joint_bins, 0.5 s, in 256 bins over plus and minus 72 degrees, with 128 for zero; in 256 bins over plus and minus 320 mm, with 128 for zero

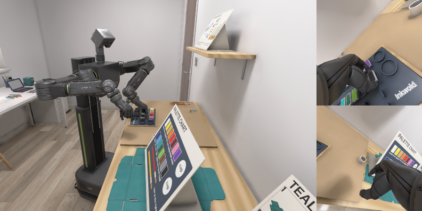R joints 117 86 -115 125 68 -62 44, 462 -340 139, 0 0 -100, 100 2 0, 27, tips 12 12 105, 13 66 106, 5 37 62, -9 34 56, -18 33 50. L joints 107 -7 -119 103 70 -81 134, 435 -82 44, 0 0 -100, -94 -33 0, 15, tips 13 -20 104, 13 -57 105, 5 -38 53, -8 -35 47, -18 -35 42. Torso joints 691. Base. Camera 921 -1113 563, -32 88 -36, 94 35 3

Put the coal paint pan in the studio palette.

128 128 128 128 128 128 128 84 128 128 128 128 128 128 128 128 128 128 128 128 128 128 128 125 125 125 125 128 128 132 1 128 128 128 128 128 128 128 128 128 128 128 128 128 128 128 128 128 128 128
